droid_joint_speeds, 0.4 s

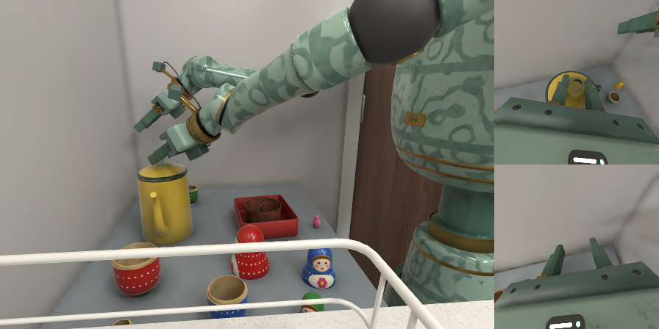R joints 46 12 -18 60 26 -60 -149, 716 -272 235, 77 -4 -64, -5 -100 0, 48. L joints 66 -7 -97 43 20 -29 -100, 641 -113 188, 75 -41 -52, -49 -87 0, 29. Torso joints 464. Base. Camera 492 508 345, -6 -96 -28, -100 7 -1

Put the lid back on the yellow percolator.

[0.00, 0.00, 0.00, 0.00, 0.00, 0.00, 0.00, 0.56, -0.01, 0.00, 0.01, 0.00, -0.05, 0.00, 0.02, 0.50, 0.000, 0.000, 0.000, 0.000]
